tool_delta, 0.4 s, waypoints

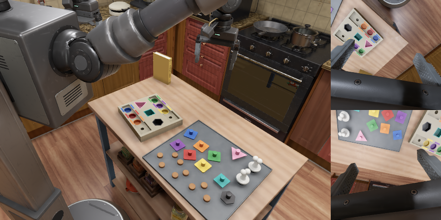R 178 383 730, 0 100 0, -92 0 38, 110. L -280 341 840, 0 100 0, -92 0 38, 110. Base. Camera 832, 2 64 77, 100 -2 0

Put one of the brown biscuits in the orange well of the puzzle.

R562449574495497482500 L500499500 B500500500
